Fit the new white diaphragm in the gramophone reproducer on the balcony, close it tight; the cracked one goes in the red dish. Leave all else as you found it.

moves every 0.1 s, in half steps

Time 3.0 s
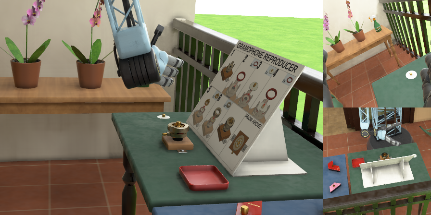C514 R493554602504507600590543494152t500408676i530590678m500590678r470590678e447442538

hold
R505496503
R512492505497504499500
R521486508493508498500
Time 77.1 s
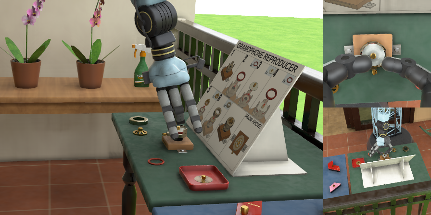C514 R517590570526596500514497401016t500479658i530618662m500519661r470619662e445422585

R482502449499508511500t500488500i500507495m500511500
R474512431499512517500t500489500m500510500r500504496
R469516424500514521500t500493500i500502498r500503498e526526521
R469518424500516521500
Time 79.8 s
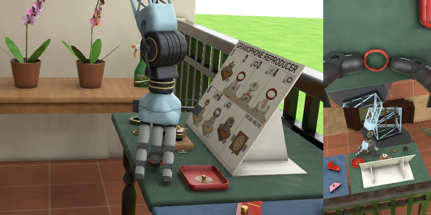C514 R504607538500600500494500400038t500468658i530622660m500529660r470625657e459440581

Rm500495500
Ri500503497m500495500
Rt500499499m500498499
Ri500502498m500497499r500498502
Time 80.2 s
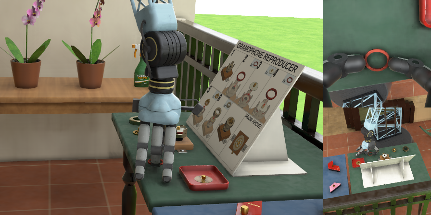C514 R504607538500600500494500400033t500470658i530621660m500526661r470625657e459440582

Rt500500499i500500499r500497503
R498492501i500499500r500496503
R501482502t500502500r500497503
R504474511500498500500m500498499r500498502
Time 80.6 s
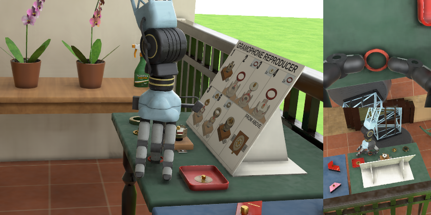C514 R504604539500600500494500400033t500470658i530615665m500526660r470621660e459438582

R510468524500496500500r500496503
R517466541500492500500i500505496r500498501
R524464555500488500500
R529464571501482502500
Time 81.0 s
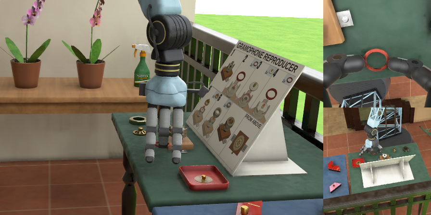C514 R508597548500600500502500400033t500470658i530616664m500526660r470614666e455434589

R531464578501480502500
R533468578500480500500
R532470572500482500500
R527478563500484500500
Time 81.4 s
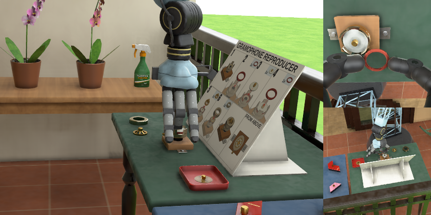C514 R515590564500600500516500401033t500470658i530617664m500526660r470613666e452431599

R522488554500488500500
R517502539500492500500
R510514526500494500500
R506518513
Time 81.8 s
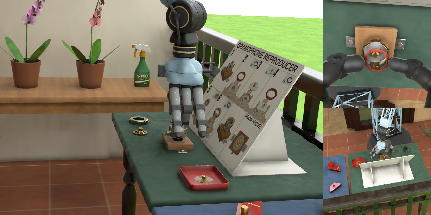C514 R518591572500600499522499402033t500470658i530617664m500526660r470613666e452432605

R501516504
R500508500502500499500
hold
hold
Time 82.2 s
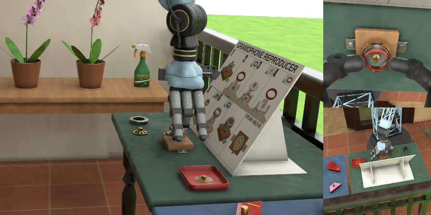C514 R518593572500600500522500402033t500470658i530617664m500526660r470613666e453433604

hold
R498502501t500502499i500502498
R498506501m500497499r500505496
R500508500i500502498
R500506500i500503498
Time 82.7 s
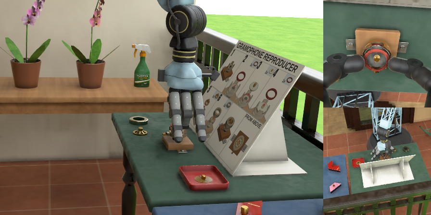C514 R518594572500600500522500402033t500470658i530615666m500526660r470614666e454433604

R500506500
R500506500
R500506500
R500506500
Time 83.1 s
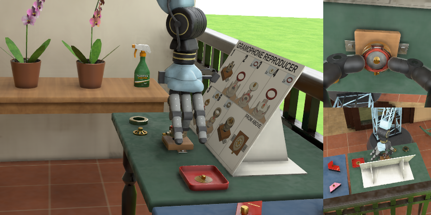C514 R518595572500600500522500402032t500470658i530618663m500526660r470615666e454434604

hold
hold
hold
Rt500501500m500499500r500502499
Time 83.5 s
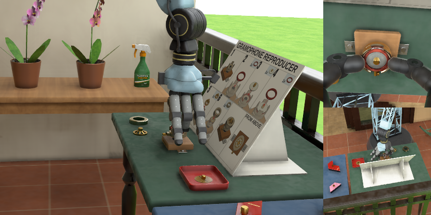C514 R518595572500600500522500402033t500470658i530618663m500526660r470615666e455434604

Rt500499500m500499500r500501500
Rm500501500
hold
R500492500t500498500m500502500
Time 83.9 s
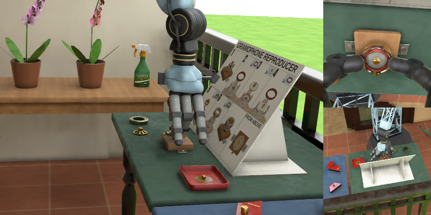C514 R518595572500600500522500402034t500469658i530618663m500526660r470614666e455435604

R498482501t500498500m500502500
R491476505499502498500t500498500i500502498m500504500r500504497
R481478512500504494500i500504496r500507494
R463488529500508487500i500505495r500506495
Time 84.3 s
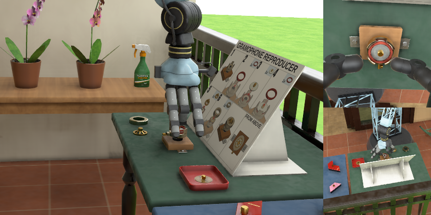C514 R515591574503600500520499402039t500468658i530620661m500530660r470617664e451430604

R444500541501514483500i500505496r500505496
R432506549501518477500r500508493
R428508550500518473500r500505496
R432508543498518475500r500504496
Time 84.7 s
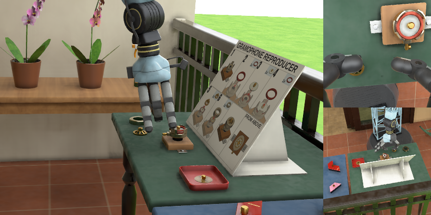C514 R501592584521598498507497400040t500467658i530625657m500531660r470622659e442421601

R441508538498516480500
R450508535499512484500r500502498e489486428
R455506531500510485500i500500499e496496441
R464506526501506489500
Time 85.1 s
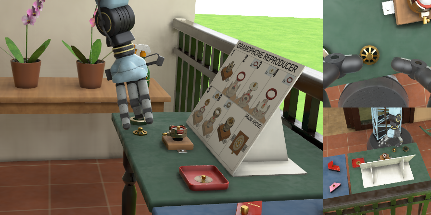C514 R491594591532595494497495400040t500467658i530623659m500531660r470625657e439417588

R475504521501504496500i500501499
R485502511501502497500i500503497
R494502506i500503497
Ri500505496
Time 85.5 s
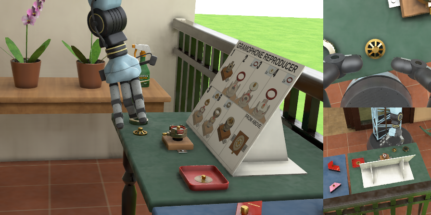C514 R489594593534594494496495400040t500467658i530621661m500531660r470625657e439417585

Ri500503497
hold
R500502500t500503500i500503497m500497500
R502506499t500507500m500493500
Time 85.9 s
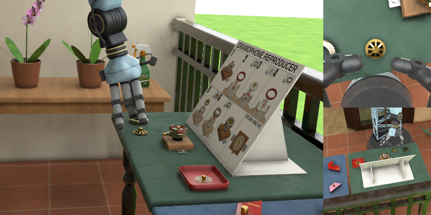C514 R489595594533594494496495400038t500468658i530620661m500529660r470625657e439417585

R504512501t500510500m500490500
R506518500t500511500m500489500
R508522499t500509500m500495500
R510524499t500502500
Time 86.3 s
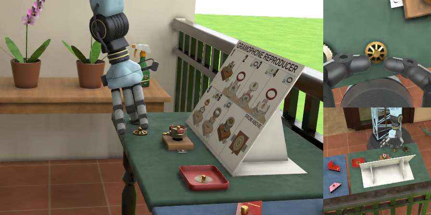C514 R490599594533594494496495400017t500479658i530620661m500519660r470625657e443421584

R510524499t500497499i500503497m500496499r500498501
R508520499t500497500i500504496m500499500r500501500
R504514501501500502500t500502500m500498500
R504508501t500501499m500498499r500501499
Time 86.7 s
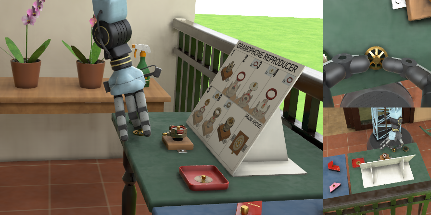C514 R492603593533594494496495400016t500478658i530620661m500517660r470625657e447425583

R502506499t500504498i500503498m500494498r500497503
Rt500503500i500505495m500499500r500501500
Rt500502500i500504496m500499500r500500501
Ri500503497m500503501r500501499
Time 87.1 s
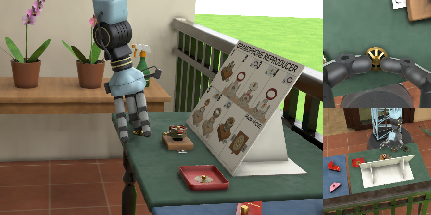C514 R492603593533594494496495400011t500480658i530623658m500515659r470625657e447425582

Rt500501500m500502501
Rt500502500m500498501
Rt500505500m500495500
Rt500505500m500495500
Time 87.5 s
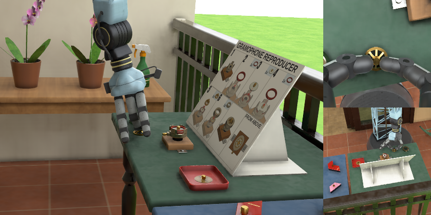C514 R492603593533594494496496400007t500483658i530624657m500513660r470621661e447425582

Rt500505500m500495500
Rt500500499m500498499
Rt500500499i500496504m500497498r500501499
R500498500i500494505m500497497r500499500
R500490500t500502499i500493506m500496498r500499501
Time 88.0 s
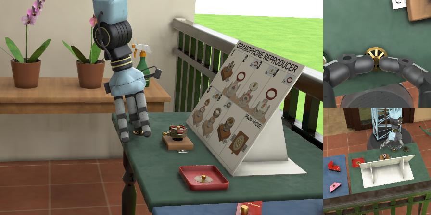C514 R492603593533594494496496400006t500483658i530622660m500512660r470619662e447425582

R504482499i500496503
R510474493500498500500i500495503r500502498
R522466483500494500500
R534464470500490500500
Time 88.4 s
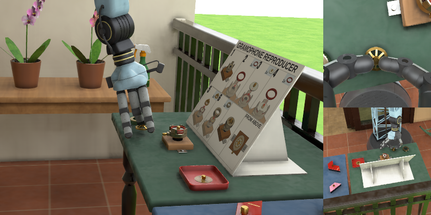C514 R494598592533594495498496400006t500483658i530614665m500512661r470618663e443421584

R547464462500488500500i500499501r500497502
R557464454500484500500i500499501r500495504
R561464449500482500500
R559468449500484500500
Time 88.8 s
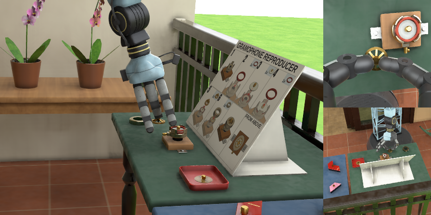C514 R504591584533594498507495400006t500483658i530613666m500512661r470615665e439418581

R553474456499486498500
R548480461499488498500
R540492468500490500500
R529508478500494500500
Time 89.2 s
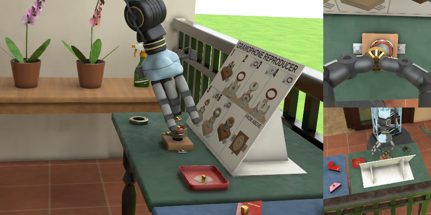C514 R516586574533594502518495402006t500483658i530613666m500512661r470613666e439418577

R515516489
R506516494499498498500
R499512498
R500506500
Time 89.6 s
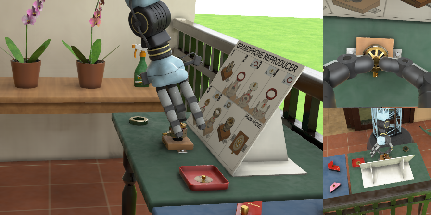C514 R518589572533594502520495402006t500483658i530613666m500512661r470613666e442421574

hold
hold
hold
R498502501
R498506501
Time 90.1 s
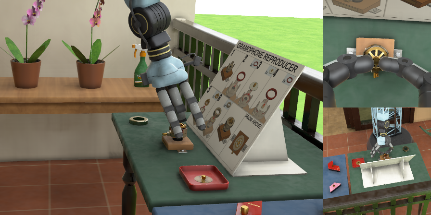C514 R518590572534594502520495402006t500483658i530613666m500512661r470613666e442421573

R497508499
R499508498
R500506500
R503504501
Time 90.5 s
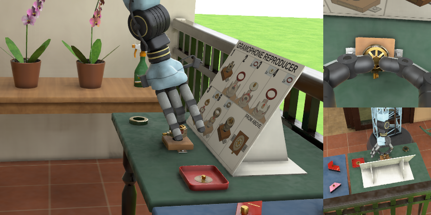C514 R518591572534594502520495402006t500483658i530613666m500513661r470613666e443422572

R501502504
R499500503
R497500503
R496500501
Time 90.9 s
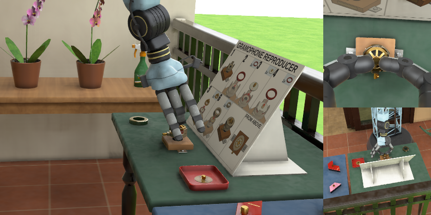C514 R518591572534594502520495402006t500484658i530613666m500513661r470613666e443422573

R497502499
R499502496
hold
R501500497
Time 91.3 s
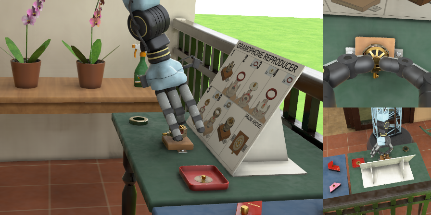C514 R517591572534594502520495402006t500483658i530613666m500513661r470613666e443422572

R502500499
R501500502
hold
hold
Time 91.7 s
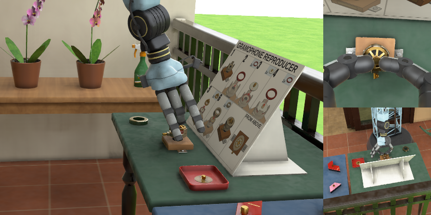C514 R518591572534594502520495402006t500483658i530613666m500513661r470613666e443422572

hold
Rt500501499m500498499
Rt500501500m500499500
Rt500499500m500501500
hold
R500492500t500498500m500502500
R499484503500498500500t500497500i500502499m500504500r500502498
R493478511498490501500t500498500i500507495r500506495
R486478523492478502500t500499500i500508494r500509493
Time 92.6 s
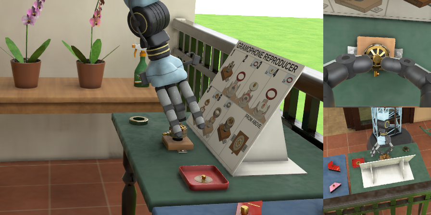C514 R517589573533594503523495403012t500481658i530616664m500516661r470615665e441420574

R479478538485454505500i500508494r500508493
R472480551480434509500r500505495
R473482547482436508500i500503497r500503497
R477486539485450507500
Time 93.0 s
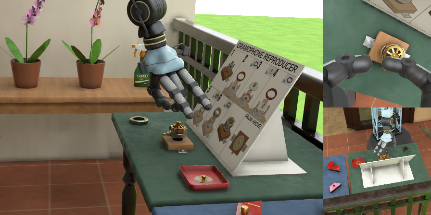C514 R512584582528596503560485421013t500481658i530623658m500517661r470623658e437416583

R483490526491470505500i500501499
R489494518497486503500
R494498508
hold
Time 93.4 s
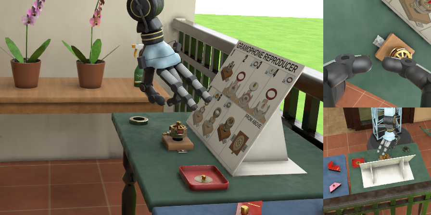C514 R509583586526597503571483431013t500481658i530625657m500517661r470624657e435415587

R501500502500500500500
hold
hold
Rt500492508i500496504m500508507r500496504
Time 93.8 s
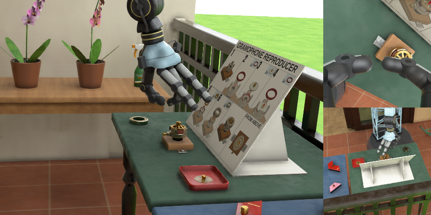C514 R509583587526597503571483431013t500480658i530624657m500517661r470624657e436415587

Rt500472519i500485512m500531518r500485512
Rt500445521i500474518m500550519r500474518
Rt500438511i500473516m500558510r500474516
Rt500456501r500479510
